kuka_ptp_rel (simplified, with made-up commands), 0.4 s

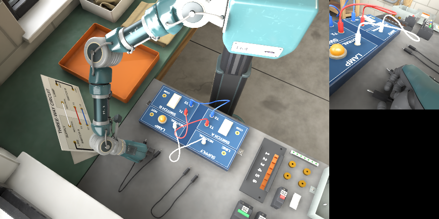R joints 20 58 -57 69 -66 67 88, 315 -315 0, -34 7 -94, 14 99 2, 12, tips 18 28 107, 18 66 108, 6 43 74, -10 40 66, -21 39 59. Torso joints 883. Base. Camera 634 -103 1113, -41 -13 -90, -21 98 -5

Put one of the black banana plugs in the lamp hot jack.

PTP_REL {A1 0.07, A2 -0.59, A3 -0.08, A4 -0.95, A5 -0.06, A6 0.08, A7 -0.48}
GRIP(8.1)
SET_thumb({thumb_x -0.1, thumb_y 3.8, thumb_z -0.6})
SET_index({index_x 0.0, index_y -3.6, index_z -0.1})
